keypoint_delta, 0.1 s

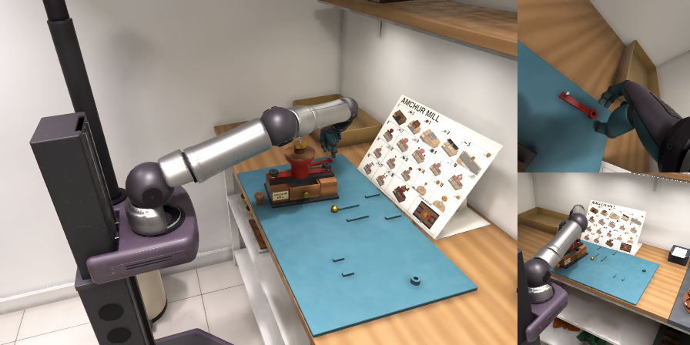R 227 690 1292, 10 99 3, -29 0 96, 36, tips 15 22 125, 24 72 126, 7 72 125, -10 40 66, -21 39 59. Base. Camera 748, -3 51 86, 100 5 0

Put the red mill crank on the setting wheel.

R499525500499500505501500496t500500500i500501500m500500500r500499499l500500500 B500500500
